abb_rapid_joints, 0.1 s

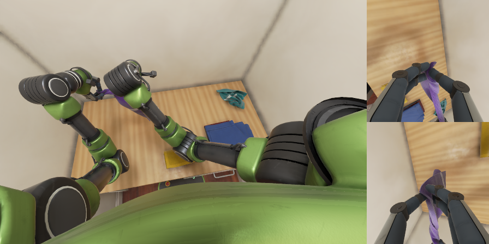R joints -45 30 116 -41 -96 -154, 537 91 1252, 34 0 -94, -94 7 -34, 0, tips 0 -5 146, 12 4 146, -12 5 148. L joints 13 19 139 24 -101 162, 536 271 1252, 34 0 -94, 89 -34 32, 0, tips 0 9 145, 12 -4 147, -12 -7 145. Torso joints 737. Base. Head -12 64. Camera 95 -11 1722, 43 -9 -90, -21 -98 0
T_ROB_R: MoveAbsJ [-45.5,30.2,116.3,-40.8,-95.5,-153.6], vmax, fine, tool0;
T_ROB_R: g_MoveTo 0.0;
T_ROB_R: Set_thumb [0.0,-4.6,145.9];
T_ROB_R: Set_index [11.5,3.6,146.4];
T_ROB_R: Set_middle [-11.5,5.3,147.5];
T_ROB_L: MoveAbsJ [13.0,19.4,138.7,23.8,-101.2,162.1], vmax, fine, tool0;
T_ROB_L: g_MoveTo 0.0;
T_ROB_L: Set_thumb [0.0,8.6,144.6];
T_ROB_L: Set_index [11.5,-4.0,147.1];
T_ROB_L: Set_middle [-11.5,-6.8,144.7];
Set_torso [737.2];
Set_base [0.0,0.0,0.0];
Set_head [-12.1,63.9];

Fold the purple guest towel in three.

T_ROB_R: MoveAbsJ [-45.4,30.2,116.4,-40.8,-95.5,-153.7], vmax, fine, tool0;
T_ROB_R: Set_thumb [0.0,26.4,125.2];
T_ROB_R: Set_index [11.5,-19.9,133.1];
T_ROB_R: Set_middle [-11.5,-19.9,132.4];
T_ROB_L: MoveAbsJ [13.0,19.4,138.7,23.8,-101.2,162.0], vmax, fine, tool0;
T_ROB_L: Set_thumb [0.0,-19.8,126.3];
T_ROB_L: Set_index [11.5,21.8,132.8];
T_ROB_L: Set_middle [-11.5,12.8,134.7];
Set_base [0.0,0.1,0.0];
